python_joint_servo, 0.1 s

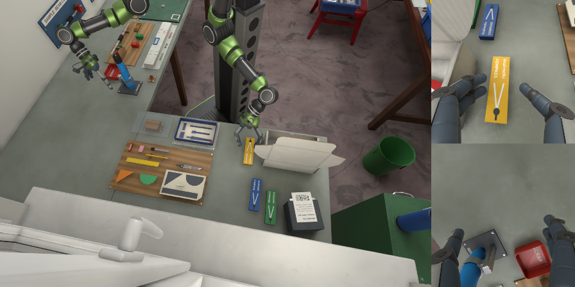R joints 14 22 63 38 -103 56, 576 -259 107, 10 7 -99, 35 -93 -3, 126, tips 0 -75 146, 12 74 147, -12 74 147. L joints 91 -23 97 47 -87 16, 217 481 57, 41 47 -78, 65 -75 -11, 53, tips 0 36 146, 12 -35 147, -12 -34 147. Torso joints 768. Base. Camera 612 769 974, -27 -37 -89, -78 63 -3
right.servo_j([0.236, 0.376, 1.107, 0.666, -1.802, 0.979])
right.gripper.move(0.126)
right.move_thumb(0.000, -0.075, 0.146)
right.move_index(0.012, 0.074, 0.147)
right.move_middle(-0.012, 0.074, 0.147)
left.servo_j([1.584, -0.397, 1.690, 0.823, -1.518, 0.275])
left.gripper.move(0.053)
left.move_thumb(0.000, 0.036, 0.146)
left.move_index(0.012, -0.035, 0.147)
left.move_middle(-0.012, -0.034, 0.147)
torso.move(0.768)
base.move(0.000, 0.000, 0.000)

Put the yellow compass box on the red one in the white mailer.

left.servo_j([1.580, -0.389, 1.672, 0.824, -1.509, 0.272])
left.gripper.move(0.064)
left.move_thumb(0.000, 0.044, 0.145)
left.move_index(0.012, -0.043, 0.147)
left.move_middle(-0.012, -0.042, 0.147)
